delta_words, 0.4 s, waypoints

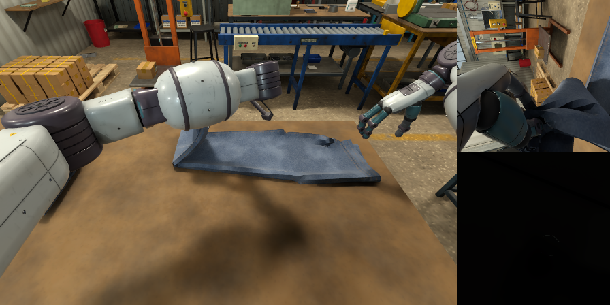R 502 440 569, 0 100 -1, -100 0 -1, 90, tips 21 3 153, 30 113 155, 6 113 155. L -90 377 629, -84 54 -1, 1 0 -100, 0, tips 27 -58 150, 30 -85 153, 5 -73 156. Base. Head 0 43. Camera 591, 0 68 73, 100 0 0

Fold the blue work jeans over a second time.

R right 0 close 1t500500500i500500500m500500500 L right 51 down 34 near 3 cw 1 close 1t500476488i499516495m502518491
